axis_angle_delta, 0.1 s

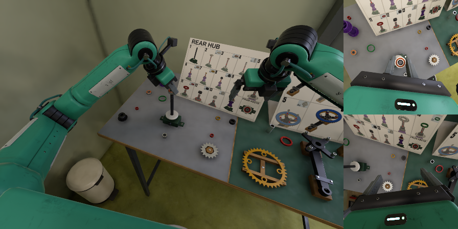R 581 -163 217, 33 5 -94, 17 -98 1, 110. L 601 111 195, 33 -34 -88, -71 -70 0, 30. Base. Camera 134 16 559, 67 14 -73, 20 -98 0

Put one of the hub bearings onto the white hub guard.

right position: 0.0 0.0 0.0
left position: 0.0 0.1 -1.2; gripper: 2.0
base: 0.0 0.0 0.0
